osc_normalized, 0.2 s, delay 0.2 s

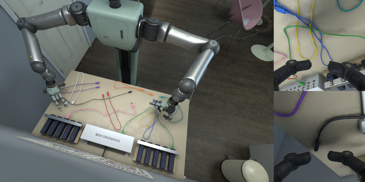R 543 -386 31, 39 -12 -91, 40 92 5, 26, tips 0 -22 129, 23 102 130, 0 21 131, -23 103 129. L 464 439 138, 20 -15 -97, 63 78 1, 25, tips 0 23 129, 23 -103 129, 0 -20 131, -23 -103 129. Base. Camera 768 305 966, -46 -8 -89, -26 96 5

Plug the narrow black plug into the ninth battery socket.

[-0.002, 0.000, -0.057, 0.000, -0.001, -0.023, 0.60, 0.000, 0.000, 0.000, 0.000, 0.000, 0.000, 0.000, 0.000, 0.000, 0.000, 0.000, 0.000, 0.000, 0.000, 0.000, 0.000, 0.000, 0.000, 0.60, 0.000, 0.000, 0.000, 0.000, 0.000, 0.000, 0.000, 0.000, 0.000, 0.000, 0.000, 0.000, 0.000, 0.000, 0.000]
